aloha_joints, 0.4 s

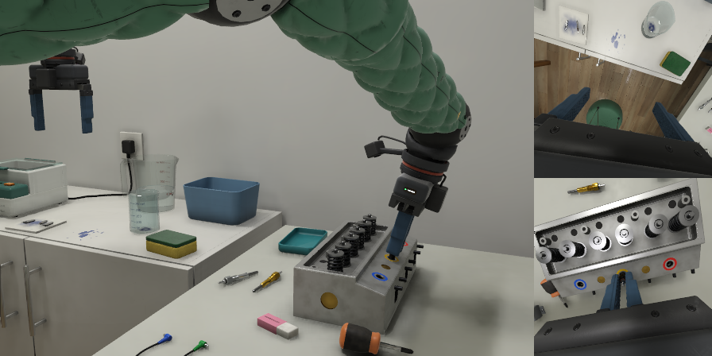R joints -62 125 29 59 140 -71 78, 848 -752 907, 2 25 -97, 100 -8 0, 11. L joints 96 15 -84 77 93 -99 62, 875 -78 1068, 0 0 -100, 0 -100 0, 110. Torso joints 602. Camera 33 -846 1182, 91 35 -20, 36 -93 0
[1.667, 0.262, -1.458, 1.339, 1.624, -1.720, 1.087, 1.00, -1.075, 2.188, 0.502, 1.021, 2.451, -1.243, 1.359, 0.10, 0.602]

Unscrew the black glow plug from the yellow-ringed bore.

[1.668, 0.262, -1.457, 1.339, 1.624, -1.720, 1.088, 1.00, -1.111, 2.153, 0.608, 1.023, 2.373, -1.273, 0.566, 0.00, 0.602]
